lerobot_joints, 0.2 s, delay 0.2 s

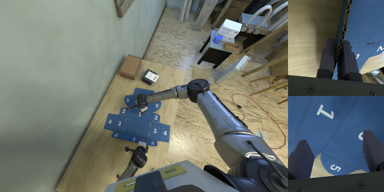R joints 58 21 -104 93 60 -63 -26, 404 -35 107, -3 10 -99, 96 28 0, 76. L joints -25 15 -52 111 -25 -60 123, 156 13 49, 41 -20 -89, 80 -39 46, 10. Torso joints 512. Base. Camera 214 -14 875, 35 -9 -93, -25 -97 0
{"right_j1.pos": 58.5, "right_j2.pos": 21.3, "right_j3.pos": -104.4, "right_j4.pos": 93.0, "right_j5.pos": 59.7, "right_j6.pos": -62.9, "right_j7.pos": -25.6, "right_grip.pos": 81, "left_j1.pos": -25.2, "left_j2.pos": 15.5, "left_j3.pos": -51.8, "left_j4.pos": 111.0, "left_j5.pos": -24.9, "left_j6.pos": -59.9, "left_j7.pos": 122.5, "left_grip.pos": 10, "t1.pos": 512.2, "forward.pos": 0.0, "left.pos": 0.0, "turn_left.pos": 0.0}

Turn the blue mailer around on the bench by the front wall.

{"right_j1.pos": 58.5, "right_j2.pos": 21.2, "right_j3.pos": -104.4, "right_j4.pos": 92.9, "right_j5.pos": 59.8, "right_j6.pos": -63.0, "right_j7.pos": -25.6, "right_grip.pos": 81, "left_j1.pos": -21.0, "left_j2.pos": 10.6, "left_j3.pos": -49.4, "left_j4.pos": 122.9, "left_j5.pos": -11.4, "left_j6.pos": -95.0, "left_j7.pos": 109.8, "left_grip.pos": 35, "t1.pos": 511.7, "forward.pos": 0.0, "left.pos": 0.1, "turn_left.pos": 0.0}
